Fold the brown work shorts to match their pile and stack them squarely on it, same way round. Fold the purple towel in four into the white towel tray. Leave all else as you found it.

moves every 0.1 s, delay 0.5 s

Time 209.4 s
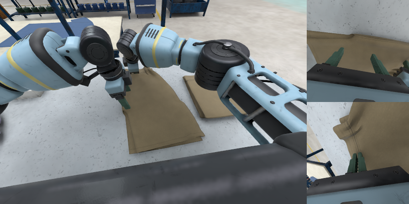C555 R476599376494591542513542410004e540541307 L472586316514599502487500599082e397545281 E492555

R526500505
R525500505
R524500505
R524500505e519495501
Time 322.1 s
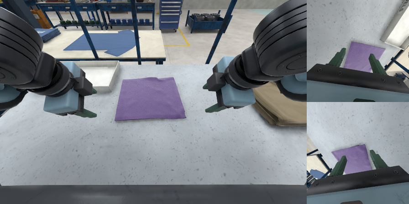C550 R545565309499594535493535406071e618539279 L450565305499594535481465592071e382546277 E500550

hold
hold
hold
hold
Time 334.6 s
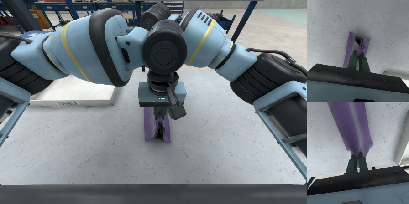C550 R504574352500598518400500500009e565539301 L504572297500600498400500498009e428529299 E500550

R503490501502508502500 L491490502503509501500e493485495
R503490501502509503500 L490490504503510501500e489481493
R503491501502510502500e504494499 L489491505503511501500e488486494
R503492502502510502500e503492499 L487492506503511501500e487494496
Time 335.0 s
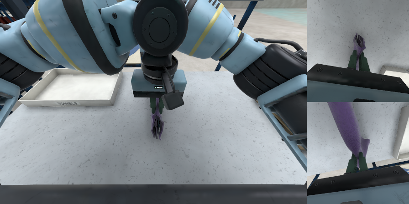C550 R505565352500598519400499504009e564535300 L502564297500600500400500503009e427525298 E500550

R503493503502510502500 L485493507504511501500e486499497
R503494503501510503500 L484494508504511501500
R503495503501510503500 L483495508504511501500
R504497503502509502500 L482496508503510501500
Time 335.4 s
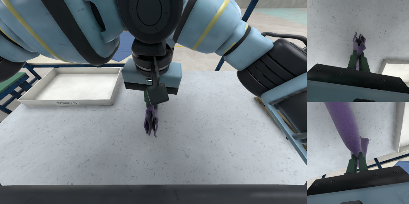C550 R506560352499598521401496517008e565532300 L498559298499600505401498516009e423518296 E500550

R503498502502507501500 L485498507502508501500
R502499501501505501500 L490499506502506500500
R501500501500503501500
L499500500
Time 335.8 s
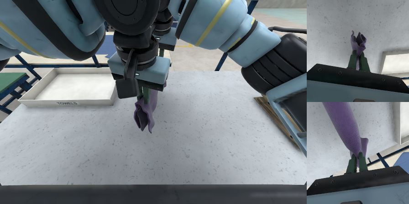C550 R507557354499597524405492531008e566530300 L491556302499599511405496531009e418517294 E500550

L500500500500501501500
L500500500
L500500500500501500500
R500500500500501500500 L498500500500502500500
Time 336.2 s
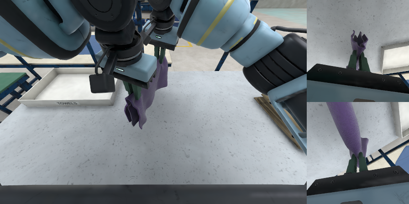C550 R508556354500597526409489539008e567530300 L486555304500599514409494540009e411518293 E500550

R500499500501504501500 L494499503501504501500e494497497
R500498501502507502500 L490498507502506501500e490490493
R500496502503509503500 L486497511504510502500e485490491
R500496503503511504500 L482496514505512503500e484496492
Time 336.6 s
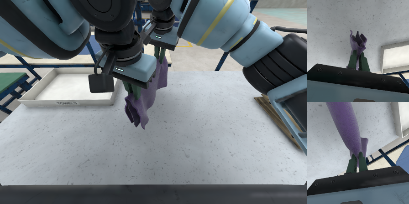C550 R508557355500597526409489539008e567530300 L486555304499599514409494540009e411518293 E500550

R500497504503512504500 L481496516505512503500e484500493
R500497504503511504500 L482497517504512503500
R500497504503511504500 L483498517504512503500
R501498504503512504500 L483498518505512503500
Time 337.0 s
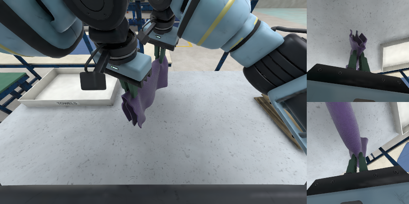C550 R508556355500596528412487545008e567530300 L482555306499599516412492546009e409517291 E500550

R500498504503512504500 L483498519505512503500
R499499504503511504500 L484499519505512503500
R499500504504511505500 L484499520505512503500
R499500505505511505500 L484500522506511504500
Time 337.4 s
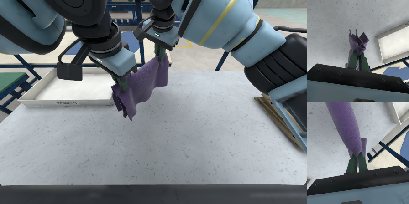C550 R508554356499595532421480558008e568530300 L474553313499597523421485560009e402516288 E500550

R498499505505510505500 L484500523506511505500
R496499505504510506500 L485500523506511505500
R496500506504511506500e500499500 L485499525506511505500
R496500507505511505500 L486499525506511505500e492501495
